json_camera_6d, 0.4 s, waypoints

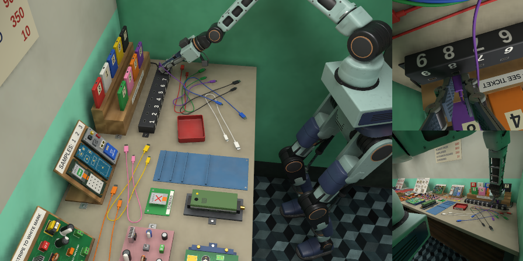R -136 -274 1651, -77 39 50, -12 69 -72, 15. Base. Camera 1044, 0 -71 -71
{"arm": {"position": [-0.136, -0.274, 1.651], "rotation": [0.629, 0.611, 0.482, -0.118, 0.687, -0.717], "gripper": 0.015}, "base": [0.000, 0.000, 0.000]}

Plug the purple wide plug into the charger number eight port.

{"arm": {"position": [-0.136, -0.260, 1.665], "rotation": [0.634, 0.608, 0.478, -0.118, 0.686, -0.718], "gripper": 0.000}, "base": [0.000, 0.000, 0.000]}
